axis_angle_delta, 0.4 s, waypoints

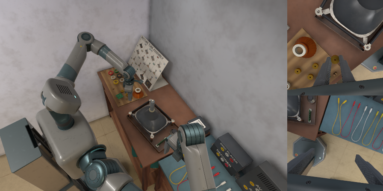R 348 -400 379, 0 0 -100, 0 -100 0, 128. L 530 213 110, 1 0 -100, -72 -69 -1, 25. Base. Camera 54 -508 1144, 42 50 -76, 78 -63 2

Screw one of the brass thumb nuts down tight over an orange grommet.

right position: 0.0 0.0 0.0
left position: -3.9 -12.0 3.9; rotation: 0.00 0.00 1.00 27.0; gripper: 1.5
base: 0.0 0.0 0.0
